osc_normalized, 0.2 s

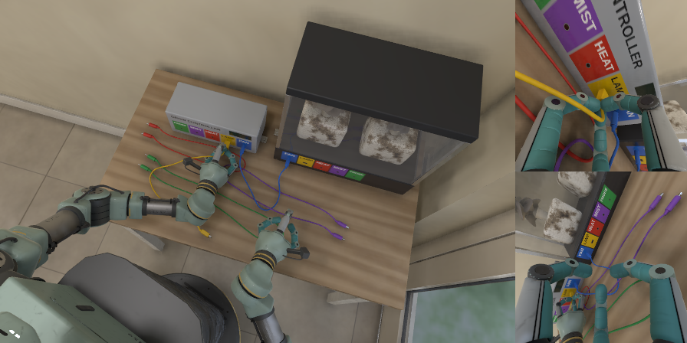R 514 -149 128, 88 8 -46, -46 -4 -89, 29, tips 0 -23 133, 19 11 133, -19 11 133. L 626 143 42, 93 27 -23, 21 13 97, 2, tips 0 8 131, 7 -6 132, -8 -6 132. Base. Camera 245 -186 1101, 33 17 -93, 54 -84 4

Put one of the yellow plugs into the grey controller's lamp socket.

[0.000, 0.000, 0.000, 0.000, 0.000, 0.000, 0.60, 0.000, 0.000, 0.000, 0.000, 0.000, 0.000, 0.000, 0.000, 0.000, -0.025, -0.012, -0.010, 0.000, 0.000, 0.000, 0.94, 0.000, 0.000, 0.000, 0.000, 0.000, 0.000, 0.000, 0.000, 0.000, 0.000, 0.000, 0.000]
